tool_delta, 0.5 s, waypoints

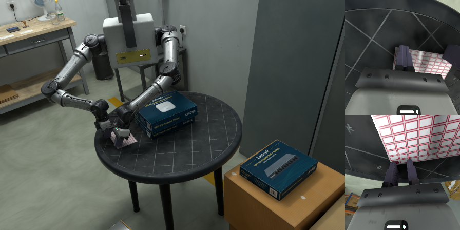R -459 972 1362, 1 100 -1, 49 -2 -87, 23. L -378 965 1259, -37 91 -20, -49 0 87, 0. Base. Camera 1724, -5 54 84, 100 9 0

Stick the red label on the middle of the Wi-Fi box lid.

R501493496500500500477 L497500506500500500501 B500500500
